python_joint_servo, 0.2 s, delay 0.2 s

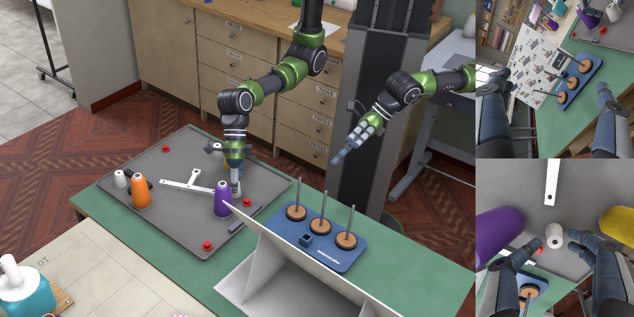R joints 19 -6 104 24 -68 139, 461 -312 877, -4 -1 -100, -95 -31 4, 40, tips 0 -29 146, 12 28 147, -12 28 147. L joints -47 -29 125 3 -56 37, 376 -33 998, 87 -41 -28, -42 -30 -86, 126, tips 0 75 145, 12 -74 147, -12 -74 147. Torso joints 732. Base. Camera 1405 45 1787, -73 -27 -63, -35 94 0
right.servo_j([0.332, -0.113, 1.814, 0.413, -1.180, 2.432])
right.gripper.move(0.040)
right.move_thumb(0.000, -0.029, 0.146)
right.move_index(0.012, 0.028, 0.147)
right.move_middle(-0.012, 0.028, 0.147)
left.servo_j([-0.828, -0.514, 2.177, 0.058, -0.970, 0.643])
left.gripper.move(0.126)
left.move_thumb(0.000, 0.075, 0.145)
left.move_index(0.012, -0.074, 0.147)
left.move_middle(-0.012, -0.074, 0.147)
torso.move(0.732)
base.move(0.000, 0.000, 0.000)

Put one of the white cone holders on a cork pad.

right.servo_j([0.335, -0.115, 1.794, 0.420, -1.163, 2.415])
right.gripper.move(0.037)
right.move_thumb(0.000, -0.025, 0.146)
right.move_index(0.012, 0.024, 0.147)
right.move_middle(-0.012, 0.023, 0.147)
